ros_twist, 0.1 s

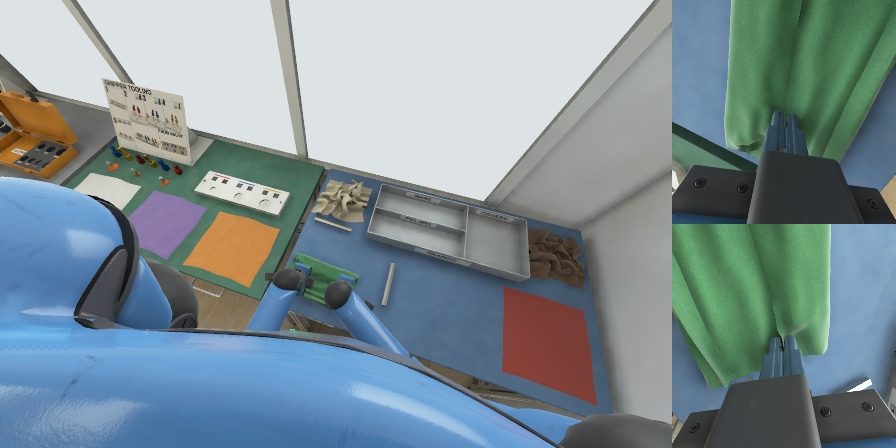R 353 63 21, 38 -1 -92, 92 -3 38, 4. L 348 207 20, 38 -1 -93, -92 2 -38, 3. Base. Camera 95 20 896, 49 15 -86, 29 -96 0

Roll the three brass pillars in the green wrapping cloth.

right_twist: {linear: {x: -0.027, y: -0.002, z: 0.007}, angular: {x: 0.00, y: 0.00, z: 0.00}}
right_gripper: {position: 0.020}
left_twist: {linear: {x: -0.022, y: -0.004, z: -0.008}, angular: {x: 0.00, y: 0.00, z: 0.00}}
left_gripper: {position: 0.020}
cmd_vel: {linear: {x: 0.000, y: 0.000}, angular: {z: 0.00}}
